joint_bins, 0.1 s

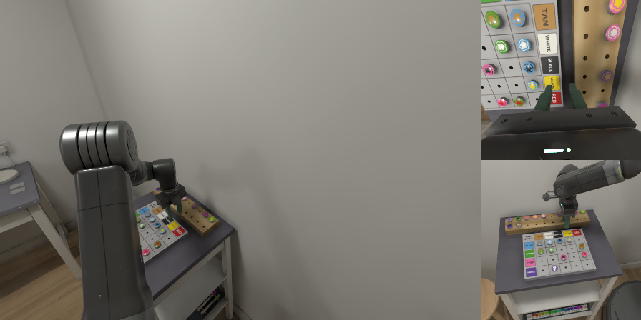R joints 31 48 73 0 60 -31, 517 -347 74, 0 1 -100, 1 -100 -1, 35. Torso joints 397. Camera -108 -69 685, 58 -65 -49, -75 -67 0

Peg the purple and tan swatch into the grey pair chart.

134 134 116 128 134 122 80 128
